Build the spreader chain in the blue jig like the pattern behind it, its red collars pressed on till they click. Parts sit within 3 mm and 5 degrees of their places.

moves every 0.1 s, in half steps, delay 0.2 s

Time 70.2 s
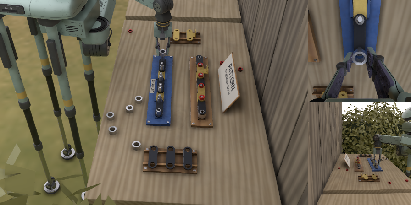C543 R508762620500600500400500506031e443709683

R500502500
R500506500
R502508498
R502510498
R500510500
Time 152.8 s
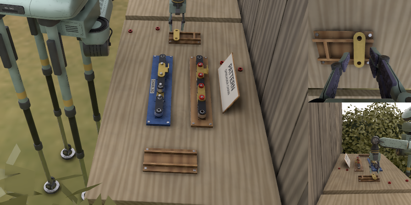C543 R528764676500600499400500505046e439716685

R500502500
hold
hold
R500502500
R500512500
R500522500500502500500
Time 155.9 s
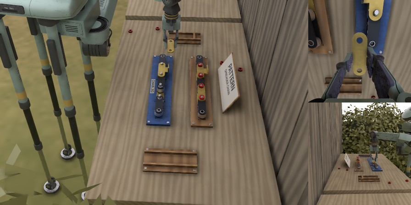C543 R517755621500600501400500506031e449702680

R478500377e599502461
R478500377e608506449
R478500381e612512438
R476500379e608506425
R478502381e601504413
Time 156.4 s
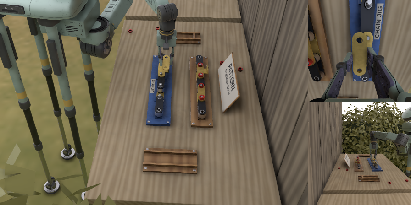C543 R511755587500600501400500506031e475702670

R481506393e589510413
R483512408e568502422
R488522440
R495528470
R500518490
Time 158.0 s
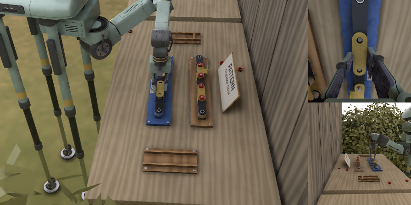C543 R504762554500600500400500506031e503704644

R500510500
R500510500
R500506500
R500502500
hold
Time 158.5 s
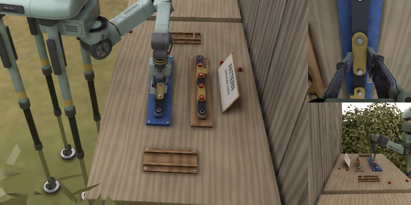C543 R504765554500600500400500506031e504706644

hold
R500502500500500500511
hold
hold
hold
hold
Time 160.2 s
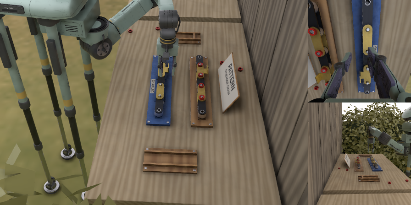C543 R514742559500600499401500513037e500701646

R606498557500534500500e494506510
R608500559502536498500e496498504
R606500557502538498500e508512496
R606504555500540498500e506498490
R610504557500540498500e507492484
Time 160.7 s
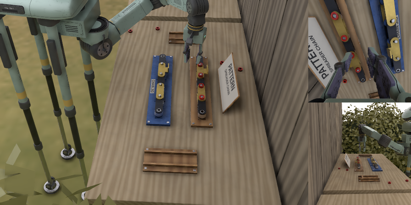C543 R542738573499600500409499542037e500705649

R608500557502538496500
R608502557502538496500
R606504555502536498500
R606504557502534498500
R606502555502530498500
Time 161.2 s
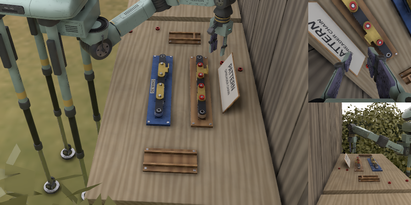C543 R568738587499600499428500569037e505706643

R598510549502526498500
R581524541502520496500
R569538538502516496500
R543570525
R518604509502504498500
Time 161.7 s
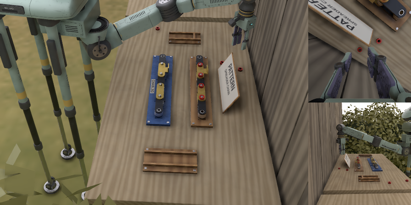C543 R597740602499600499451500587037e515708623

R504610504502502498500
R502598500
R500570498
R500544500
R500522502
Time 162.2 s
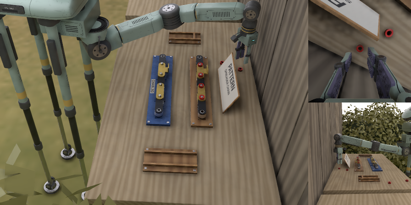C543 R603764605500600500456500590037e517720627

hold
hold
hold
R498512500
R498524502
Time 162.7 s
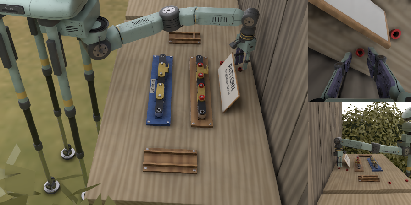C543 R603770605500600500455500590037e517723629

R498528502
R500522500500500500473
hold
R500504500
R500500500
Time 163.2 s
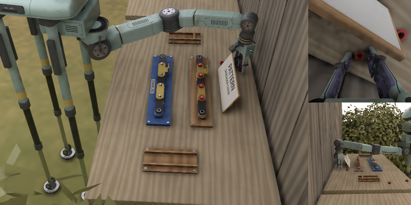C543 R602776605500600500455500590035e516726631

hold
hold
hold
hold
R500496500
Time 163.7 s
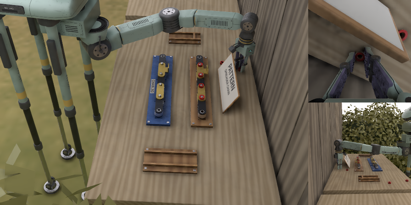C543 R602776605500600500456500590020e516726631

R500484500
R500466500
R500438500
R500410500
R498390498
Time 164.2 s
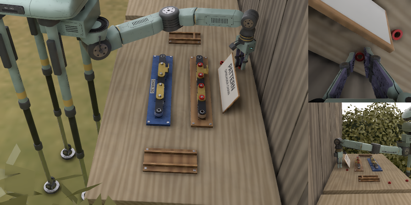C543 R602771605500600500456500590020e516724630

R490386496500498500500
R463396483500492500500
R435416470500486500500
R409448463500480502500
R393476455500472502500
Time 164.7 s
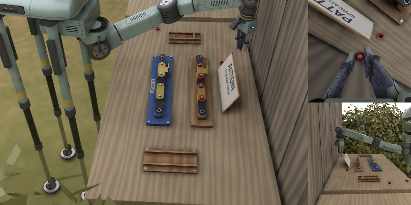C543 R597742603501600500452500588020e515710625

R388496454498466502500
R386500452498464502500
R384502450498462504500
R388502450498462504500
R388502452498460504500
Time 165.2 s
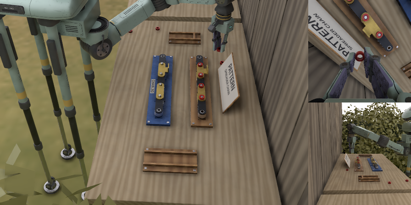C543 R568737590502600501429501570020e503705645

R386502452498458502500
R384502450498458502500
R386502452498460502500
R388506452498464502500
R386514450498464504500e498496500
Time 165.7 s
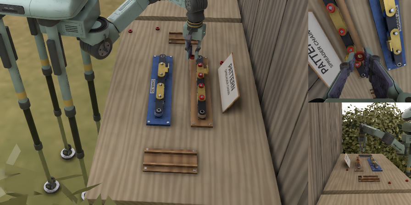C543 R537737577501600501408501539020e494700653

R394532453498468504500e510510498
R405554459498472502500e522530495
R429572470498478502500e526538497
R457580481498486502500e520532499
R480568491e510522502
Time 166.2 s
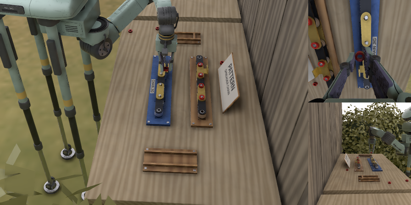C543 R509746565501600500401501510020e494699653

R492544496e506518502
R498522498e504510502
hold
hold
hold
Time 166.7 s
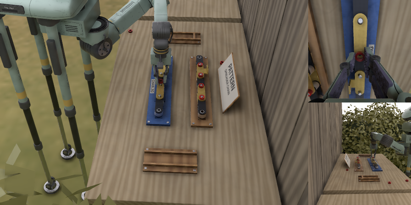C543 R505759563500600500400500506020e497704653

R498502500
R498506500
R500508500
R500510500
R500510500
R500510498
R500510498
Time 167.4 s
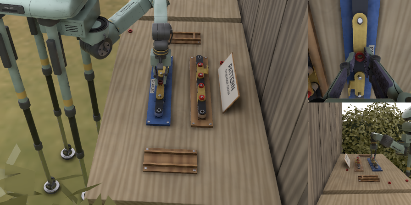C543 R505761563500600500400500506020e497705653

R500510500
R500510500
R500510500
R500514500
R500518500
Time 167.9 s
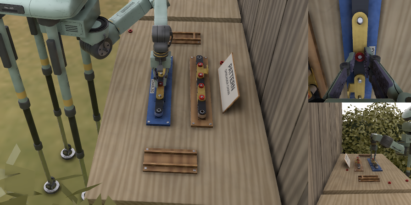C543 R505763563500600500400500506020e497706653

R500522500
R500526500
hold
R500522500
hold
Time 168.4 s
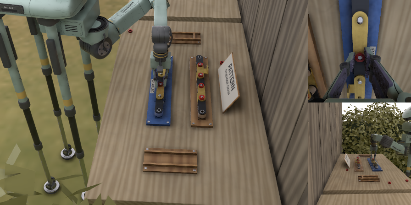C543 R505764563501600500400501506020e498706653

hold
R500512500
R500502500500500500510
R500500500
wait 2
R500498500
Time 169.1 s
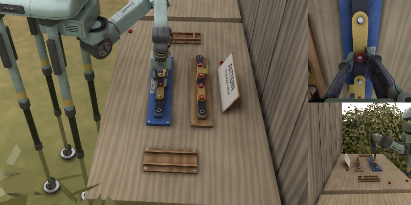C543 R505764563500600500400500506024e497706653

R500484500
R502464502
R508438506
R520420513500500500507
R545420533
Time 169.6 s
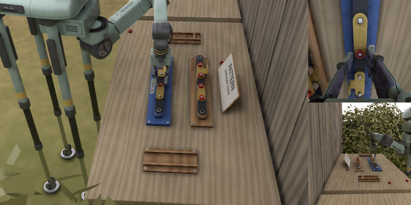C543 R505758563500600500400500506030e497705653

R572432552
R588456563
R596478569
R598494571502500500500
R602500575
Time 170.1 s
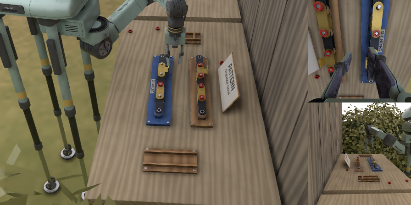C543 R522741575500600499400500506037e492703657

R600502573e498506504
R600502573e492484498
R600502573e502488492
R602502575e514502488
R602502575
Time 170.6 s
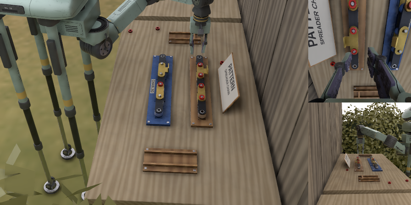C543 R549740595499600500400499506037e491705659

R602504575
R600510573
R592522565
R561562542
R527602519
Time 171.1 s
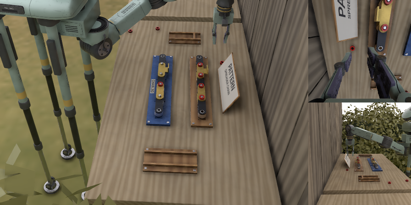C543 R576741615499600499400499506037e498707653

R506612508
R500598502
R500570498
R500548500
R500524500
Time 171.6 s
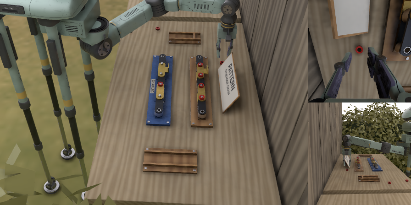C543 R582766619500600500400500506037e501719655

hold
hold
R502512500
R502524500
R500528500
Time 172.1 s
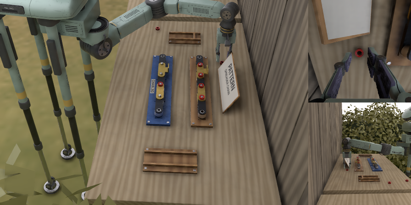C543 R582770619500600500400500506037e500722656

R500522500500500500473
R500512500
hold
hold
hold
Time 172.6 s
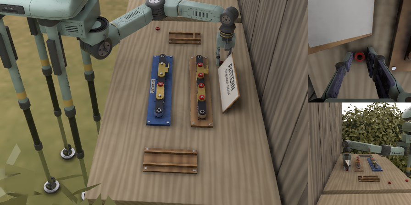C543 R582776618500600500400500506030e501725656

hold
hold
hold
R500496500
R500482500
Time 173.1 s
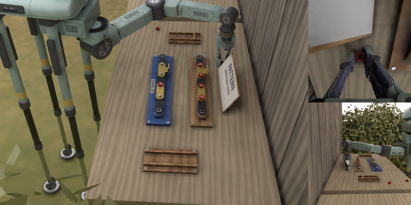C543 R582776619500600500400500506020e501725656

R500462500
R500434500
R500408498
R492390494
R478384491
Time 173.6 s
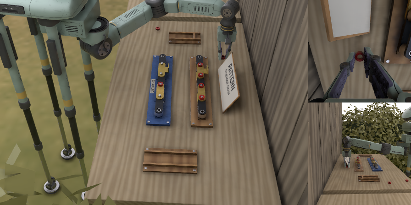C543 R582765619500600500400500506020e501720655

R449398478
R423422462
R402454453
R392478447
R388494446
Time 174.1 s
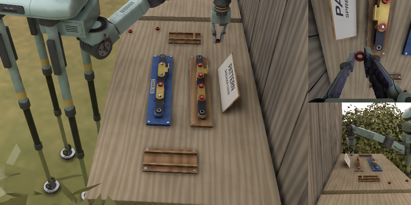C543 R569739612501600500400501506020e496706655

R388500448
R388502448
R386504446
R386506446
R386510444
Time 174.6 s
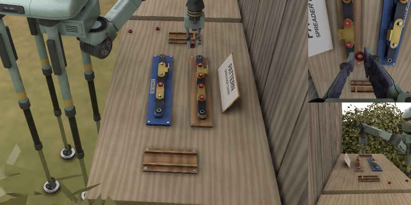C543 R541737599501600501400501506020e484702664

R390530445
R402552453
R431572468
R457582479
R480572491
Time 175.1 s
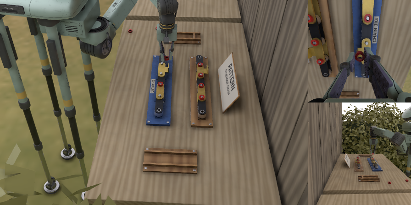C543 R510745584501600501400501506020e478700666

R494548496
R498524500
hold
hold
hold
